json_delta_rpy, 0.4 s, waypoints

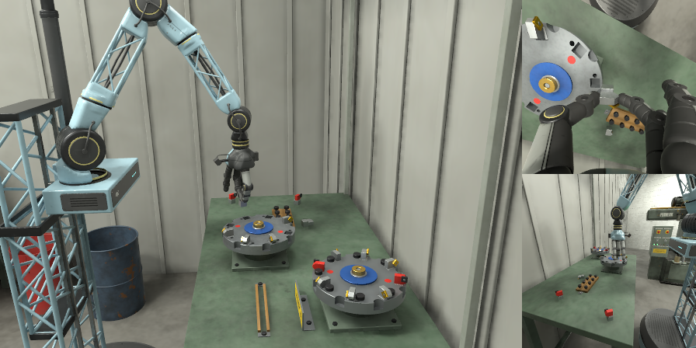R 568 123 1039, -1 0 -100, -38 92 1, 26, tips 0 -25 175, 30 97 176, 0 24 177, -30 100 175. Base. Camera 631 -1371 1595, 0 95 -31, 100 -1 -3

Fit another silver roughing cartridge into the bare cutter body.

{"arm": {"position": {"x": 10.8, "y": -28.6, "z": -21.1}, "rotation": {"roll": -0.4, "pitch": -0.1, "yaw": 1.4}, "grip": 0.08, "thumb": {"thumb_x": 0.0, "thumb_y": 21.6, "thumb_z": -8.8}, "index": {"index_x": 0.0, "index_y": 0.4, "index_z": -0.2}, "middle": {"middle_x": 0.0, "middle_y": -34.6, "middle_z": -16.0}, "ring": {"ring_x": 0.0, "ring_y": -0.1, "ring_z": 0.1}}}
